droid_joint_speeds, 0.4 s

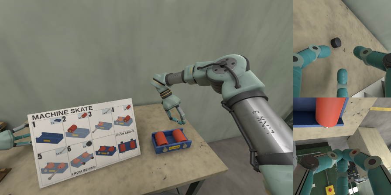R joints 119 13 -136 74 -103 137 -89, 477 -236 162, -47 -45 -76, -8 -83 54, 0, tips 0 -8 147, 7 4 148, -7 4 148. L joints 69 76 -84 59 -31 55 -102, 583 566 67, 78 -47 -42, 36 -21 91, 42, tips 0 29 147, 25 -14 147, -25 -14 147. Torso joints 313. Base. Camera 116 -8 515, 87 -11 -48, -12 -99 0

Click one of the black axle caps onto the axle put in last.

[0.00, 0.00, 0.00, 0.01, 0.00, 0.00, 0.01, 1.00, 0.000, 0.005, -0.004, -0.011, -0.006, -0.006, 0.010, -0.006, -0.007, -0.07, -0.34, 0.04, -0.26, 0.03, -0.11, -0.01, 0.70, 0.000, 0.000, 0.000, 0.000, 0.000, 0.000, 0.000, 0.000, 0.000, 0.000, 0.000, 0.000, 0.000]
